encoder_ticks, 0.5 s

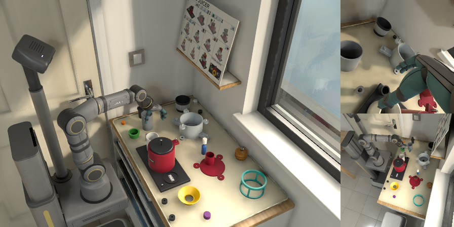R joints -1 -15 14 113 -1 50 15, 414 114 157, -10 5 -99, 99 4 -10, 75, tips 13 -5 105, 17 83 105, 3 83 105. Torso joints 394. Base. Camera -72 -1032 1177, 35 70 -62, 89 -45 0
2033,1882,2207,3331,2035,2620,2218,75,13,-5,105,17,83,105,3,83,105,394,0,0,2048

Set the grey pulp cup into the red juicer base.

1960,2044,2393,3234,1734,2613,2633,75,13,-5,105,17,82,105,3,83,105,394,0,0,2048
